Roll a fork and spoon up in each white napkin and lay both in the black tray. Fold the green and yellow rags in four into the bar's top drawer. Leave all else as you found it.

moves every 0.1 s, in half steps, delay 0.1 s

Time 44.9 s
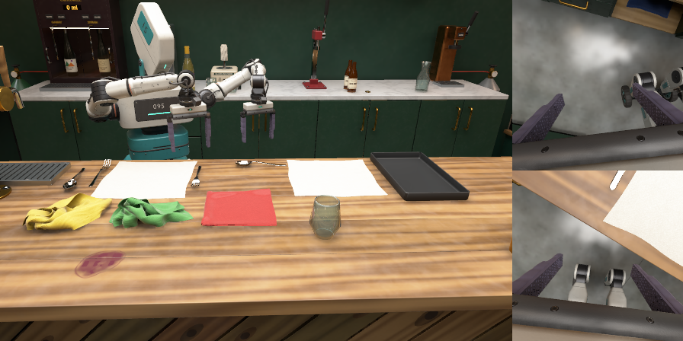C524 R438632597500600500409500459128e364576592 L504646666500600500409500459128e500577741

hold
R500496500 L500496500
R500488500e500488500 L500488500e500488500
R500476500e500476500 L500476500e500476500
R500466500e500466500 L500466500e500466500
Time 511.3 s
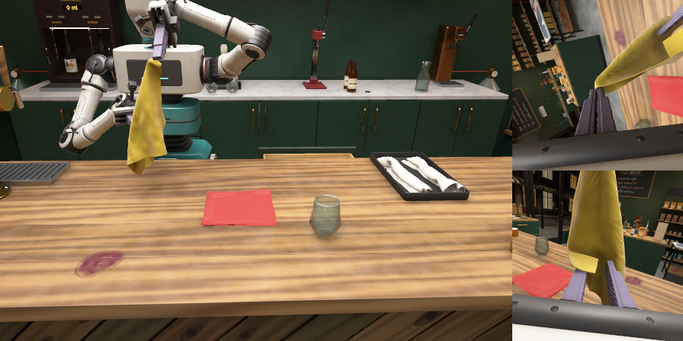C524 R422587515549508413413500451030e328623591 L436536511504553416510584554002e502530570

hold
hold
hold
hold
hold
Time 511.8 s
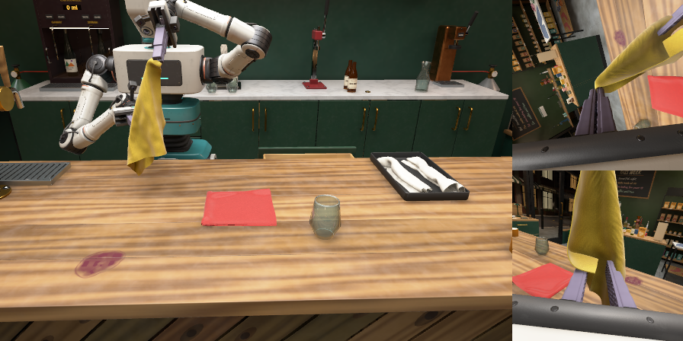C524 R422587515549508413413500451030e328623591 L436536511505553416510584554002e502530570

hold
R500510500500500500503
R500522500500500500506
R502526502
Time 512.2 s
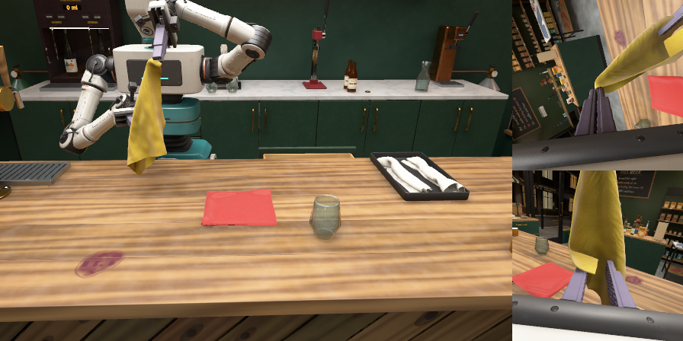C524 R422589515549508413413500451030e328623591 L436536511504553416510584554002e502530570

R504524501500500500517
R507526503
R507526505500500500511
R509522504e500508510
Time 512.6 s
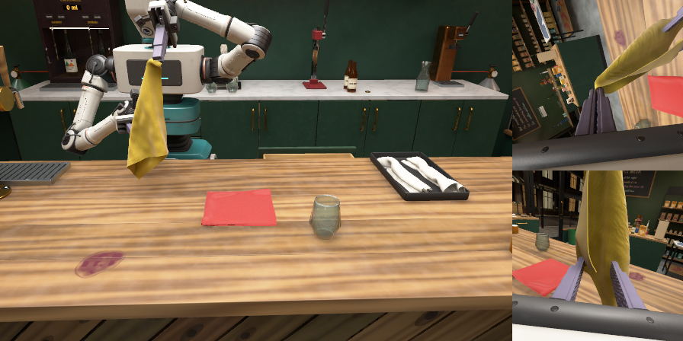C524 R423595516549508413413500451057e328625595 L436536511505553416510584554002e502530570

R511516506500498500506e501504506
R509510504e503504505
R507504503500500500500e504502501
hold
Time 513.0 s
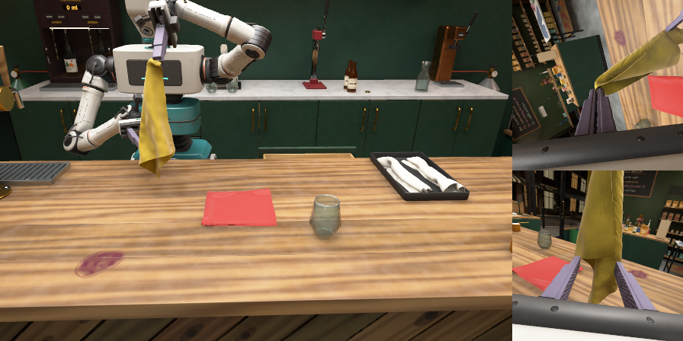C524 R425598517549508413413500450064e328627597 L436536511505553416510584554002e502530570

hold
hold
hold
hold
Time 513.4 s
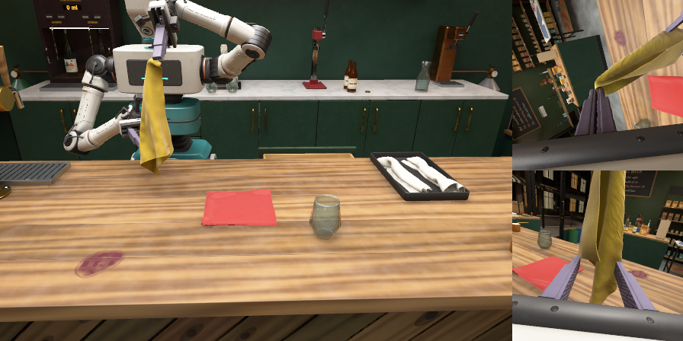C524 R426598517549508413413500451064e329627597 L436536511505553416510584554002e502530570

hold
hold
hold
hold
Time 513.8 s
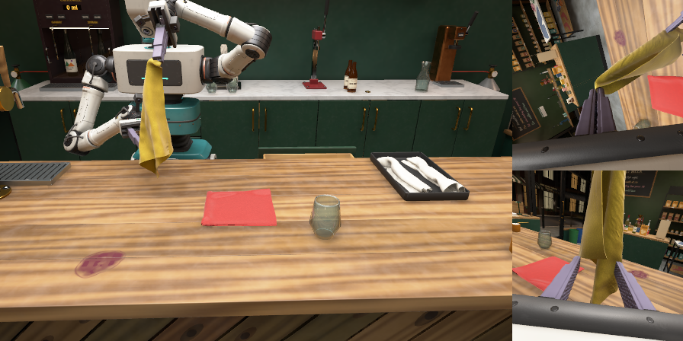C524 R426598517549508413413500451064e329627597 L436536511505553416510584554002e502530570

hold
hold
hold
hold
